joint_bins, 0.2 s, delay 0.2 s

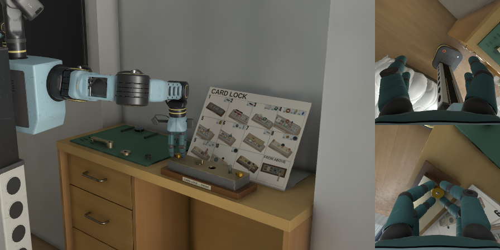R joints 75 114 -85 123 -90 79 169, 290 -477 74, 0 0 -100, 94 35 0, 8, tips 19 -12 131, 19 12 131, -19 12 131, -19 -12 131. L joints 132 86 -99 134 -64 111 -15, 298 301 257, 0 0 -100, 39 -92 0, 112, tips 19 66 131, 19 -66 131, -19 -66 131, -19 66 131. Torso joints 653. Base. Camera -1067 -1218 613, 85 44 -27, 46 -89 0

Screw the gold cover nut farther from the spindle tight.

129 129 131 129 130 131 128 21 128 128 128 128 128 128 128 128 128 128 128 128 128 128 128 128 128 128 128 255 128 128 128 128 128 128 128 128 128 128 128 128 128 128 128 128
